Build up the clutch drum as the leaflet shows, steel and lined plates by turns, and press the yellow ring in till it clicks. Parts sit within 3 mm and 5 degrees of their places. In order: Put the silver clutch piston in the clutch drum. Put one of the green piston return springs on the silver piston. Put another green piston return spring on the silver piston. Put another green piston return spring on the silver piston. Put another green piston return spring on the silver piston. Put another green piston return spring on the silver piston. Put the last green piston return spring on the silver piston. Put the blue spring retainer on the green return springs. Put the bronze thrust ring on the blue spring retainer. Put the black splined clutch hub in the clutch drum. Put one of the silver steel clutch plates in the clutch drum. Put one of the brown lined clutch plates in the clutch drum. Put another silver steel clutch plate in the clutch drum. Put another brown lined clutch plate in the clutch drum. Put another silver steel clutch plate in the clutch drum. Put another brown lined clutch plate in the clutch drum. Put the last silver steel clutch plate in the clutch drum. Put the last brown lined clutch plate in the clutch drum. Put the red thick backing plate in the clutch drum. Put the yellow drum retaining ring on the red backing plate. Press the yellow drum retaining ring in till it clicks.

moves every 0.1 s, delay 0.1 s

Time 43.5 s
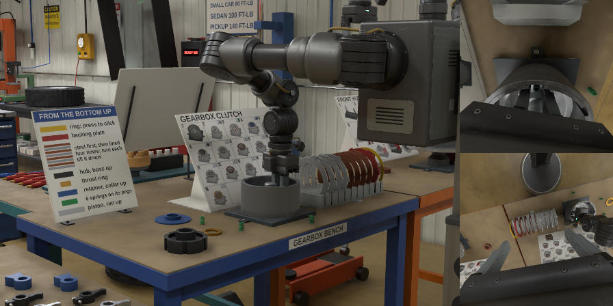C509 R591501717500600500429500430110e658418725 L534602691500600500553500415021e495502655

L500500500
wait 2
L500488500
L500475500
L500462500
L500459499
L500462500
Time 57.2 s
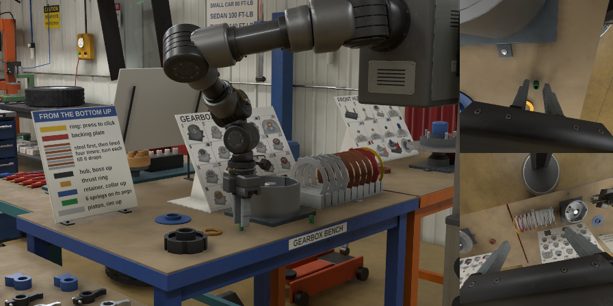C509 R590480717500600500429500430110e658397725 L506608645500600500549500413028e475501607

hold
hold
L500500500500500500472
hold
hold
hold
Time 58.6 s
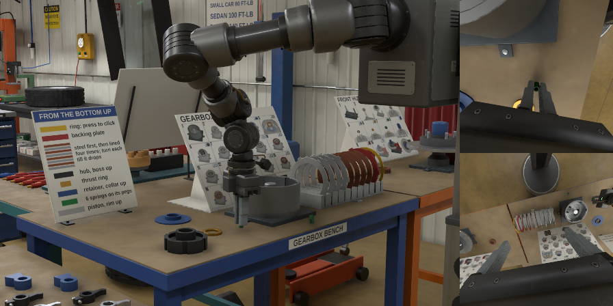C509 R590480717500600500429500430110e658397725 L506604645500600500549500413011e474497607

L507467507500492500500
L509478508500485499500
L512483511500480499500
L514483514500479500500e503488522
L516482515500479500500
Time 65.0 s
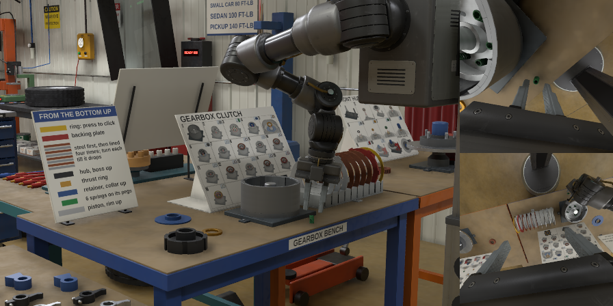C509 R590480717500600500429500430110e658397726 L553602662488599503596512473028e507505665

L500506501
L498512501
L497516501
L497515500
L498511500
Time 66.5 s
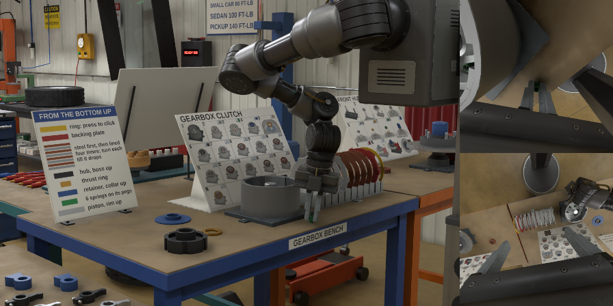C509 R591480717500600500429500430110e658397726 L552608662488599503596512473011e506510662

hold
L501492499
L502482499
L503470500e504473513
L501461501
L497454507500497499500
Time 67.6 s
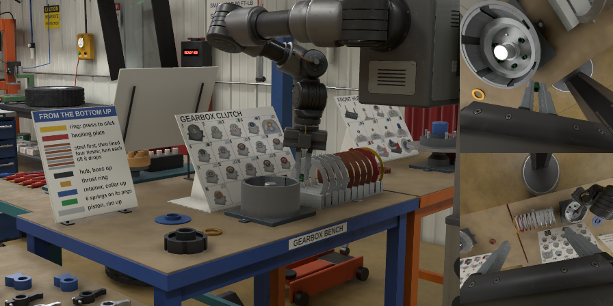C509 R591480717500600500429500430110e658397725 L544582671493600501599507486011e499485660

L467499537500491497500e486492484
L470500534500492497500
L474500529500493498500
L477500525500494498500
L482501520501496499500
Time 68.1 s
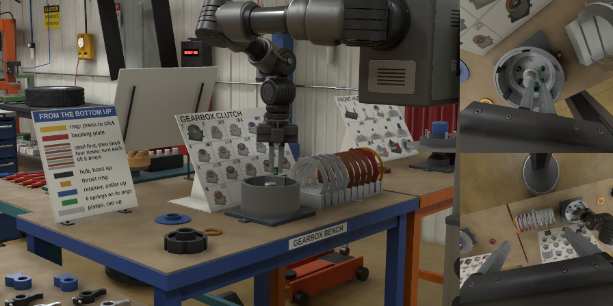C509 R591480717500600500429500430110e658397726 L528581689499600500600501500011e492482652

L487503514501497499500
L492506509
L496507504500499500500
L499506501
hold
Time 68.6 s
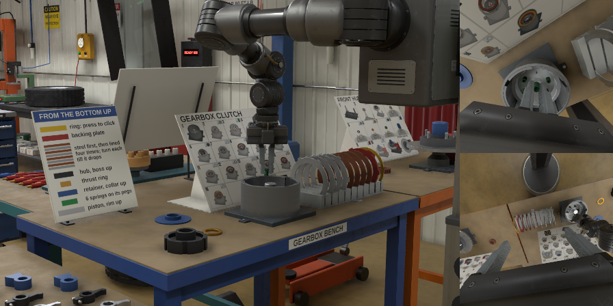C509 R591480717500600500429500430110e658397726 L524583693500600500600500503011e492483652

hold
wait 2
L500512500
L500524501
L500533500e504523503
L499532500e505521504
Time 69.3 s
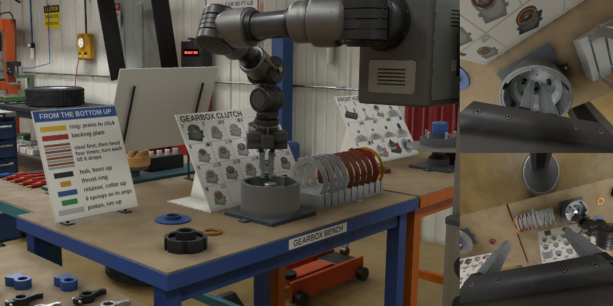C509 R591480717500600500429500430110e658397726 L524588693500600500600500503011e492487652

L500526500
L500518500
L500512500
L500510499
L501507500
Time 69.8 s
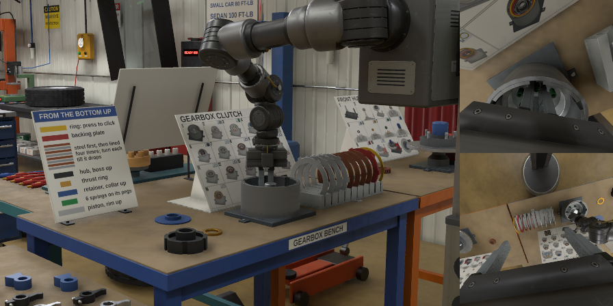C509 R591480717500600500429500430110e658397726 L524600693500600500600500503011e494496653

L500504500
hold
hold
L500500500500500500510
hold
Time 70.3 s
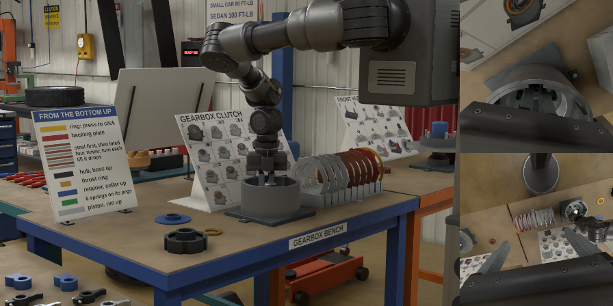C509 R591480717500600500429500430110e658397726 L524601693500600500600500503011e494497653

hold
R500500500
hold
hold
L500483500
L499466500500500500535
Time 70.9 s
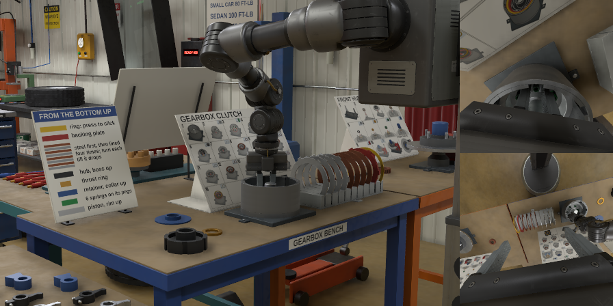C509 R591480717500600500429500430110e658397726 L524601693500600500600500503021e494497653

L492452498500501500500e490463493
L483452493499503500500e485460486
Re500499500 L466465487500507500500e481468475
L453483482500511499500e479482467
L443499479499513500500e478491465
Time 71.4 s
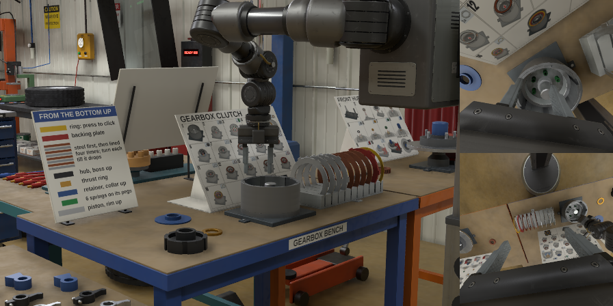C509 R591479717500600500429500430110e658397725 L513581689500600500600500495056e487480644

L441507479499513500500e481497467
L442511479500515500500e485500470
L445514480500517500500
L446516480500517500500
L446517481500515501500
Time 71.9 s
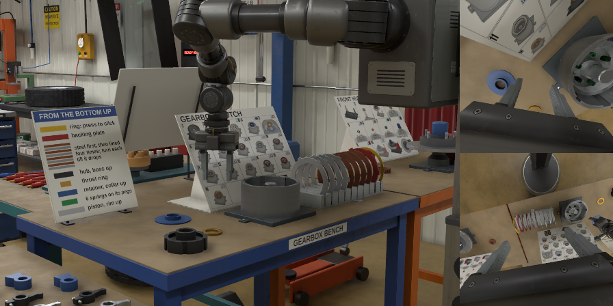C509 R591480717500600500429500430110e658397725 L485587679500600500595499469056e479481630

L447518481500515501500e493516482
L450518482500514500500e495520483
L458520485500512500500e497524488
L469523489501508501500e499521496
L483528494501504501500
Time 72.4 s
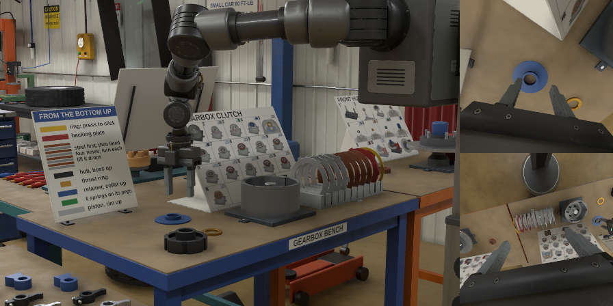C509 R590480717500600500429500430110e658397726 L463597671501600500587499450056e477490624

L491530497
L498521499
L499509500
hold
hold
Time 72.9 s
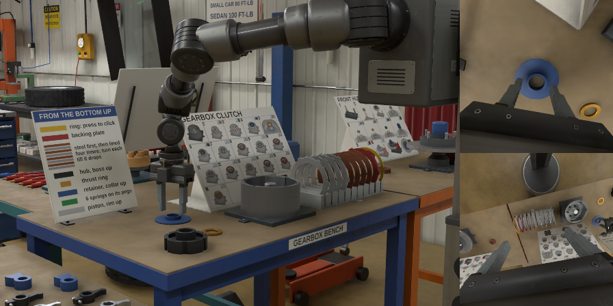C509 R590480717500600500429500430110e658397726 L460605670500600500586500449056e479496625

hold
hold
L501507500
L501514500
L502513500
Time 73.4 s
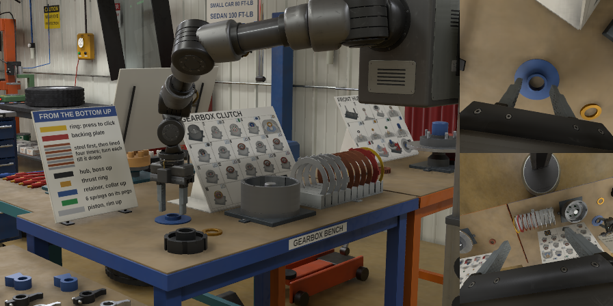C509 R591480717500600500429500430110e658397726 L461606670500600500586500449056e479497625

L500506500
hold
hold
L501500500
L501500500500500500460
L500500500500500500460
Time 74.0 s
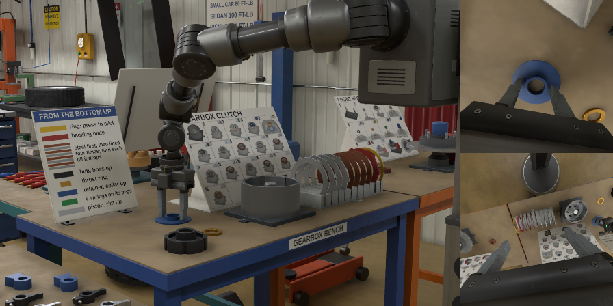C509 R591480717500600500429500430110e658397726 L461609670500600500586500449056e480499626

L500500500500500500460
L500500500500500500460
L500500500500500500490
L500500500500500500490
L500500500500500500490
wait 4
L500491500
L501480500
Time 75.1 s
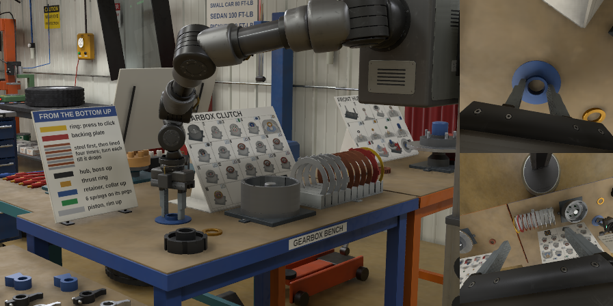C509 R591480717500600500429500430110e658397726 L461609670500600500586500449042e479499626

L504466501
L510458502500501500500
L524460506500506500500
L539468509499510500500e499474501
L550475513499513500500e502479509
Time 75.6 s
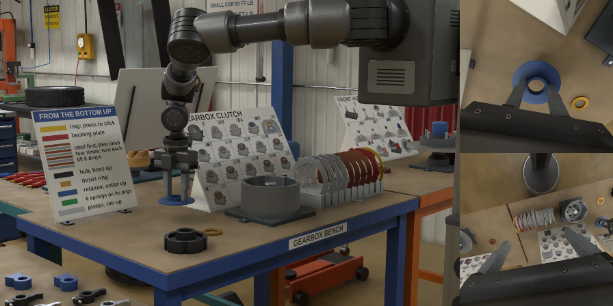C509 R590480717500600500429500430110e658397725 L467593672500600501584501445042e477487622

L553477514499513499500e503481513
L554477514500514499500e505483514
L554480512500514500500e508486519
L555482512500513500500
L556488510500512499500
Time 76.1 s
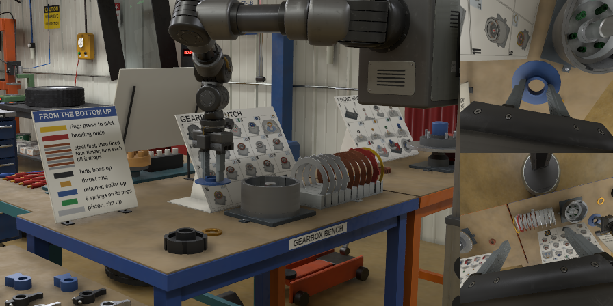C509 R590480717500600500429500430110e658397725 L493582678499600500569501428042e480479630

L555495509500511499500
L551499508500511500500
L545501506500510500500
L539500505500508499500e514500524
L532500503500507499500
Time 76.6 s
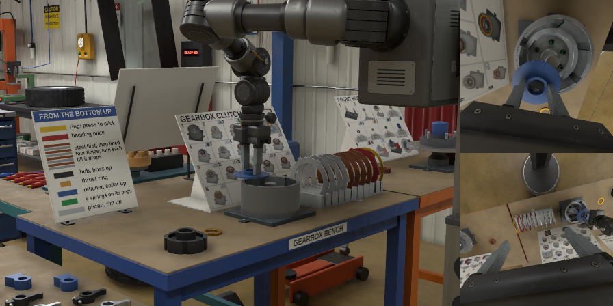C509 R591480717500600500429500430110e658397725 L517581682499600500555500416042e486480642

L525500503500506500500
L516503501500504500500
L509505501
L504504501
hold
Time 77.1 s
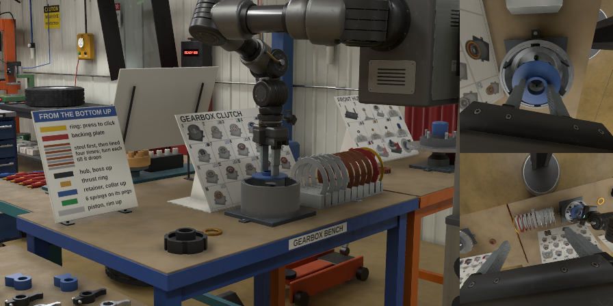C509 R591480717500600500429500430110e658397726 L526582683500600500549500413042e489481647

L500499500
hold
hold
L500506500
L500513500
L500516500
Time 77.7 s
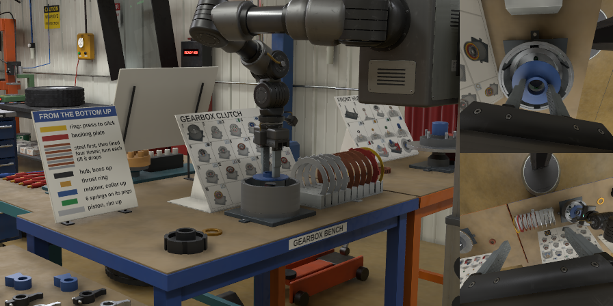C509 R591480717500600500429500430110e658397726 L527584684500600500549500413042e489483648

L500514500
L500515500
L501518499
L501518499
L500516500
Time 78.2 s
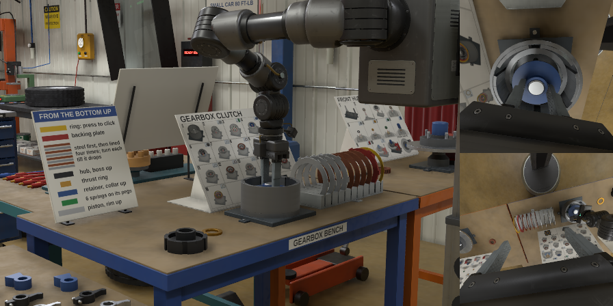C509 R591480717500600500429500430110e658397726 L527592684500600500549500413042e490489649

L500510500
hold
hold
L500501500500500500510
hold
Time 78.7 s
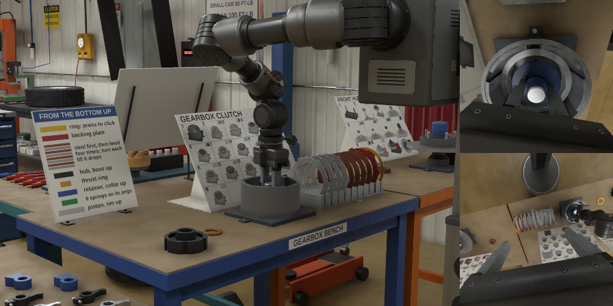C509 R591480717500600500429500430110e658397726 L526596684500600500549500413042e490492649

hold
hold
hold
hold
L501482499e500484502
L499466498500500500512
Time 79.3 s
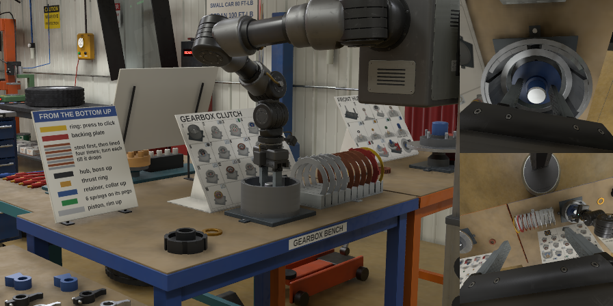C509 R591480717500600500429500430110e658397726 L526596684500600500549500413052e490491649

L490459490
L481466478
L470480465
L463495458
L459508454e476502446
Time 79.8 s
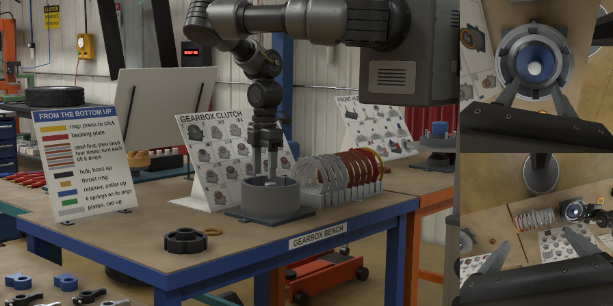C509 R591480717500600500429500430110e658397726 L518581674500600500549500413064e481480634

L460514455e480504447
L462518456
Re500500500 L463520457e486516444
L463522457e490522441
L463523458e494518446
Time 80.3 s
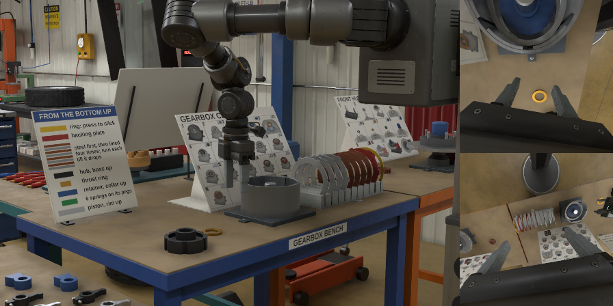C509 R591480717500600500429500430110e658397726 L501588655500600500549500413064e474483612

L469526464e498516460
L477529474
L487531486
L494531495e503526494
L499521499e503522497
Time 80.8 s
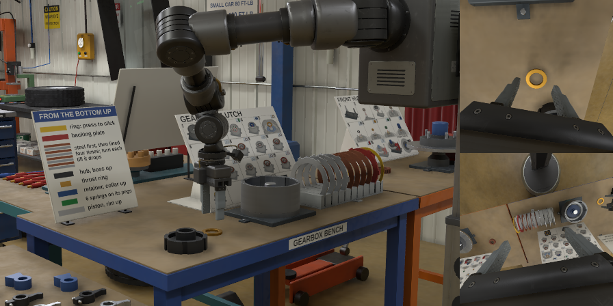C509 R590480717500600500429500430110e658397725 L488601639501600500549500413064e473492594

hold
hold
hold
hold
L500500501
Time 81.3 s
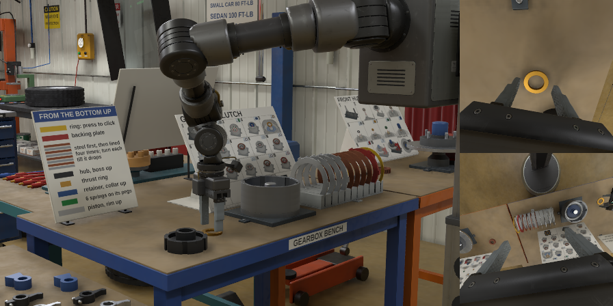C509 R591480717500600500429500430110e658397725 L488607639500600500549500413064e474498594

hold
hold
hold
L501506500
L501511501
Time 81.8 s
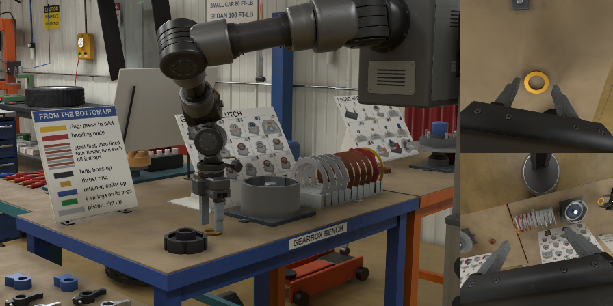C509 R591480717500600500429500430110e658397725 L487607639500600500549500413064e474498594

L501510501
L500505501
hold
hold
hold
L501500500500500500460
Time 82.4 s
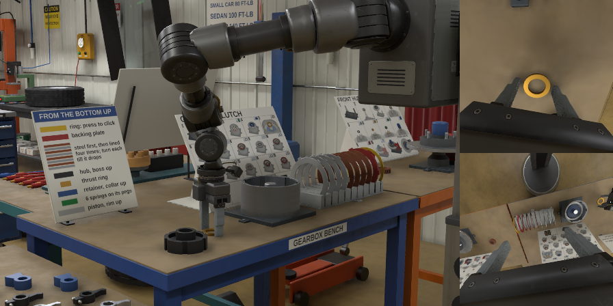C509 R591480717500600500429500430110e658397725 L488610639500600500549500413064e474500595

L500500500500500500460
L500500500500500500460
L500500500500500500460
L500500500500500500490
L500500500500500500490
L500500500500500500490
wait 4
L500490500
L501479500
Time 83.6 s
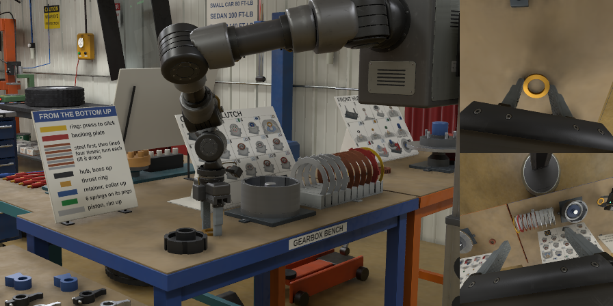C509 R591480717500600500429500430110e658397725 L488610639500600500549500413050e474500595

L503465503
L508458507
L517457519e498474518
L527463531
L535470540
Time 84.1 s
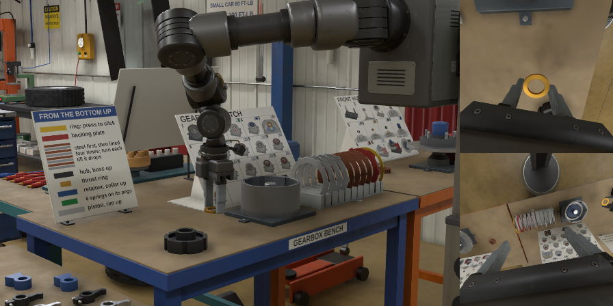C509 R590480717500600500429500430110e658397726 L492593644500600501549501413050e473489599

L537475543
L539481544
L540487544
L539493542e517498557
L536497540e520500554
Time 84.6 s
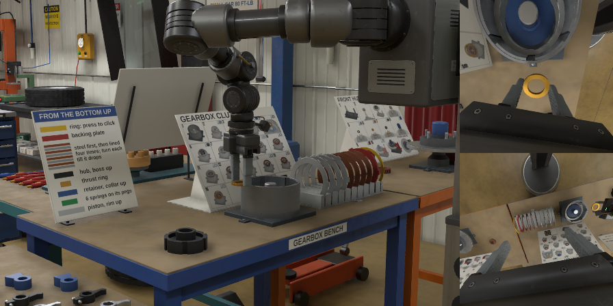C509 R591480717500600500429500430110e658397726 L510583665500600500549500413050e478486625

L531499536e519499545
L528500532e519501539
L522500525e516501530
L518500520e514502524
L512502513e509505514
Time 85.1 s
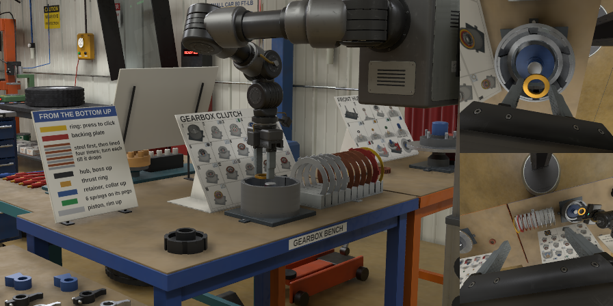C509 R591480717500600500429500430110e658397725 L523583680500600500549500413050e485486641

L508505508
hold
hold
hold
hold
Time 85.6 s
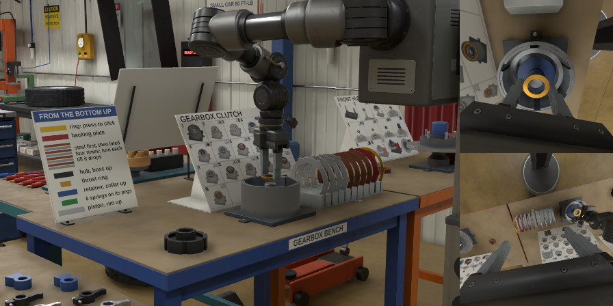C509 R590480717500600500429500430110e657396726 L526584684500600500549500413050e488488646

hold
L500507500
L500515500
L500518500
L500515501
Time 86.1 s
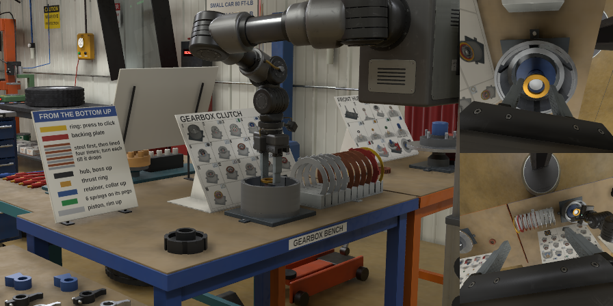C509 R591480717500600500429500430110e657396726 L526588684500600500549500413050e488490646

L500514500
L500515500
L500511500
L500505500
hold
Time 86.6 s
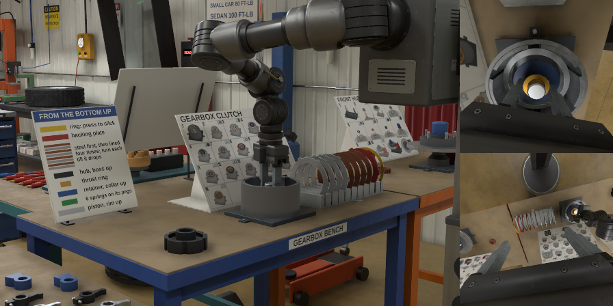C509 R591480717500600500429500430110e657396726 L526594684500600500549500413050e489496646

hold
L500500500500500500510
hold
hold
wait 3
L500484498
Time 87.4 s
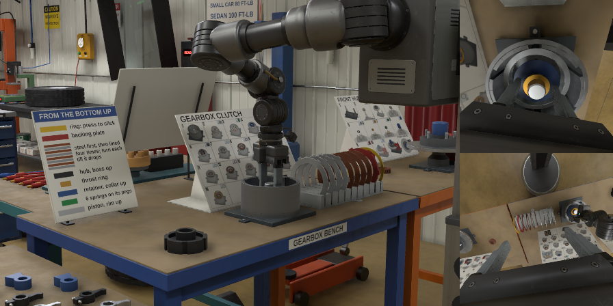C509 R591480717500600500429500430110e657396726 L526594684500600500549500413060e489496646

L497469494500500500494
L486464482e485469481
L476474467
L469486456
L466495452
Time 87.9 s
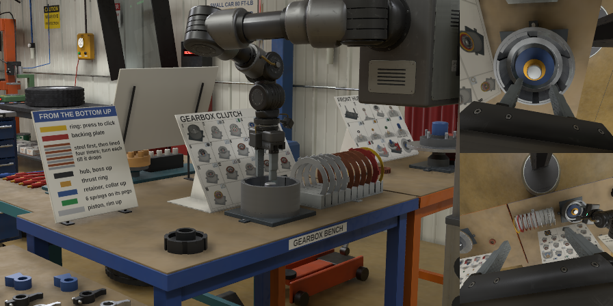C509 R591480717500600500429500430110e658397726 L522583677500600500549500413054e484486639

L465502451
R500500500500502500500 L465504451
R501500500500511500500e498504509 L466505452e487499440
R501500500500522500500e495510519 L466506452e491499440
R501500501500535500500e490516529 L466508451e495500439
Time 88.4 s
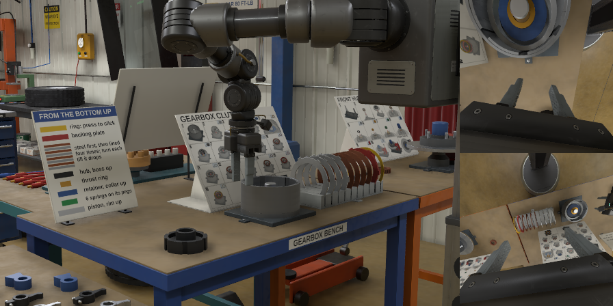C509 R591480717500600500423500437110e657398729 L504583651500600500549500413054e473485604

R500500501500544500500 L465510452
R500500500500549500500 L465510452
R500500499500551499500 L465510452
R501500499500551500500 L466509451
R501500500500551500500 L467509452
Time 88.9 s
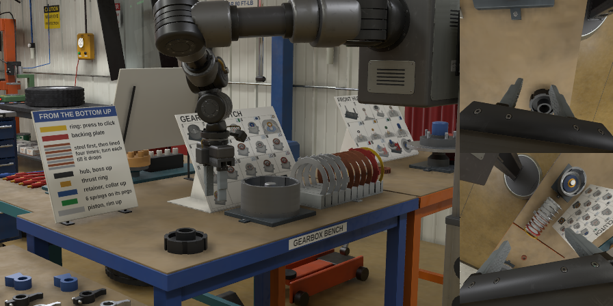C509 R590480717500600500400500508110e654403736 L487587628501600500549500413054e475487575

R500500500500551500500 L469510456
R500500501500551500500 L472512462e510500469
R500500501500551500500 L480519473e506502483
R500501501500549500500 L488524484e502507496
R500500500500542500500 L496518493e500508502
